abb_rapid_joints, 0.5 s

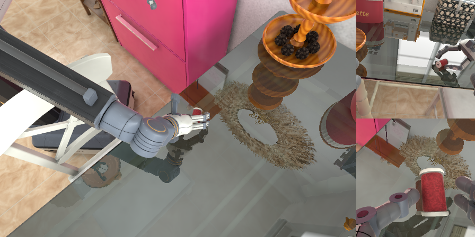R joints 24 71 240 42 -72 -32, 696 -292 16, 32 55 -77, 95 -19 25, 41, tips 0 -4 142, 12 54 146, -12 54 146. L joints 1 75 44 76 -49 6, 647 6 214, 61 -71 -35, -72 -68 14, 126, tips 0 75 145, 12 -74 147, -12 -74 147. Torso joints 664. Camera 713 -570 625, -8 41 -91, 100 4 -6
T_ROB_R: MoveAbsJ [24.3,70.7,240.2,41.8,-71.7,-32.0], vmax, fine, tool0;
T_ROB_R: g_MoveTo 40.7;
T_ROB_R: Set_thumb [0.0,-3.8,142.5];
T_ROB_R: Set_index [11.5,54.0,146.4];
T_ROB_R: Set_middle [-11.5,54.0,146.4];
T_ROB_L: MoveAbsJ [1.4,74.7,44.0,76.0,-48.5,5.7], vmax, fine, tool0;
T_ROB_L: g_MoveTo 126.1;
T_ROB_L: Set_thumb [0.0,75.2,145.4];
T_ROB_L: Set_index [11.5,-74.1,146.5];
T_ROB_L: Set_middle [-11.5,-74.1,146.5];
Set_torso [663.7];

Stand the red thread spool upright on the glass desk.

T_ROB_R: g_MoveTo 28.2;
T_ROB_R: Set_index [11.5,40.8,146.4];
T_ROB_R: Set_middle [-11.5,40.8,146.4];
